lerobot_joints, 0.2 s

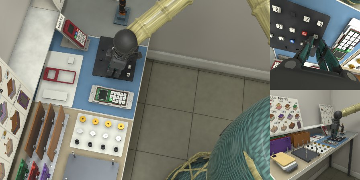R joints 100 26 69 110 85 64 -132, 684 49 843, 14 11 -98, -60 80 1, 20. Torso joints 609. Base. Camera 158 548 2245, 26 -32 -91, -70 -71 5
{"j1.pos": 99.7, "j2.pos": 26.2, "j3.pos": 68.6, "j4.pos": 109.7, "j5.pos": 84.9, "j6.pos": 63.7, "j7.pos": -132.3, "grip.pos": 18, "t1.pos": 608.7, "forward.pos": 0.0, "left.pos": 0.0, "turn_left.pos": 0.0}

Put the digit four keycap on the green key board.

{"j1.pos": 99.6, "j2.pos": 26.0, "j3.pos": 68.0, "j4.pos": 109.3, "j5.pos": 84.3, "j6.pos": 63.7, "j7.pos": -132.2, "grip.pos": 18, "t1.pos": 606.9, "forward.pos": 0.0, "left.pos": 0.0, "turn_left.pos": 0.0}
